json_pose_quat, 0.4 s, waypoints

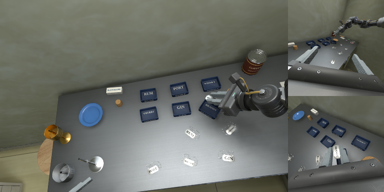R 531 -458 139, 70 17 -69, 23 -97 0, 21. L 526 61 205, -2 -99 -12, -100 2 -1, 110. Camera 388 -139 814, 44 -18 -88, -63 -76 -17
{"right": {"position": [0.531, -0.458, 0.139], "rotation": [0.047, -0.914, -0.106, -0.388], "gripper": 0.021}, "left": {"position": [0.526, 0.061, 0.205], "rotation": [0.471, 0.522, -0.536, 0.468], "gripper": 0.110}}

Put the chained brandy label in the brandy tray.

{"right": {"position": [0.527, -0.466, 0.085], "rotation": [0.042, -0.916, -0.103, -0.386], "gripper": 0.017}, "left": {"position": [0.526, 0.062, 0.205]}}
